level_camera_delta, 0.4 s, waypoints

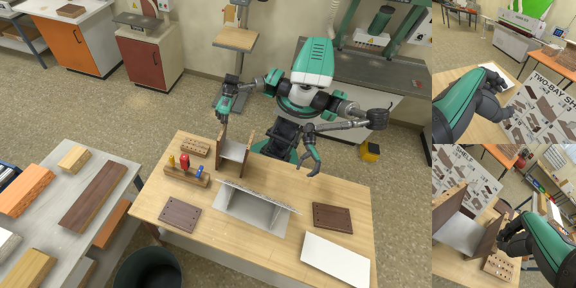R 76 873 814, -1 100 -4, -33 -4 -94, 0, tips 15 39 125, 24 51 126, 6 51 125, -9 41 62, -21 40 56. L 464 932 546, -54 58 -60, -70 9 71, 42, tips 15 -18 124, 21 -75 126, 3 -75 125, -13 -76 122, -28 -78 109. Base. Camera 1209, 2 80 60, 100 -3 0

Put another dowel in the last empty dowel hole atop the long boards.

R500501500501500500515t500493500i500512500m501512500r499500502l500499504 L500500500500500500501t500501500i500500500m500499500r500501500l500501500 B500500500
